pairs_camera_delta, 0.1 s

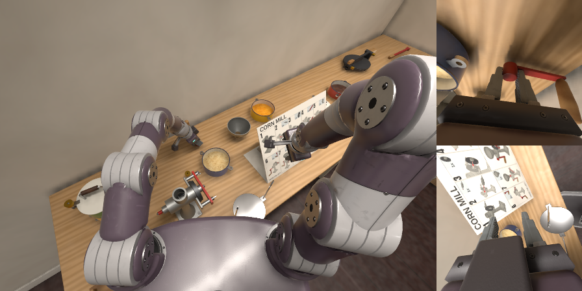R 245 15 675, 8 18 98, 21 96 -19, 48. L -106 -22 1005, 34 29 90, -62 -65 44, 27. Base. Head -3 56. Camera 862, 0 -56 -83

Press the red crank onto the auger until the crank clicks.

R: position x=+0 y=+0 z=+0 | L: position x=-4 y=-19 z=-37 rotation rx=+0.3 ry=+0.0 rz=+0.0 grip=-27 | base forward=+0 left=+0 turn_left=+0.0
